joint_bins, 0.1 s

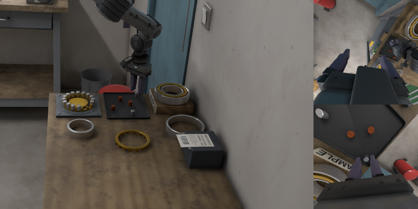R joints 50 31 -84 67 -61 -24 87, 469 -227 895, -1 0 -100, -51 86 0, 28. L joints 22 -10 -36 91 12 -115 26, 462 -30 1123, 0 0 -100, 0 -100 0, 94. Torso joints 663. Base. Camera -242 -1711 1726, 42 77 -48, 90 -43 10

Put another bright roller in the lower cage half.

128 128 128 127 129 128 128 76 128 128 128 128 128 128 128 255 128 128 128 128
